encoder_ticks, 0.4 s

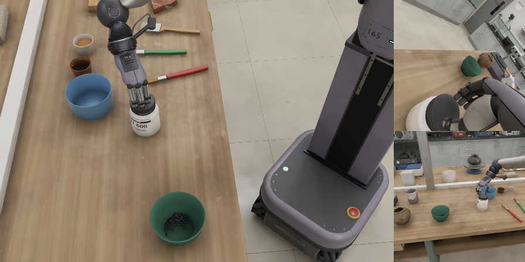R joints 116 54 31 55 -15 -66 -91, 540 -378 122, 0 0 -100, 47 89 0, 34, tips 12 17 104, 18 63 105, 4 63 105, -10 64 103. Torso joints 752. Camera 959 157 865, -46 -39 -80, -65 76 -1
3371,2664,2395,2670,1880,1292,1012,34,12,17,104,18,63,105,4,63,105,-10,64,103,752

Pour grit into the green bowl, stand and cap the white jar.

3271,2607,2442,2533,1910,1158,874,34,12,16,104,18,63,106,4,63,106,-10,64,103,752
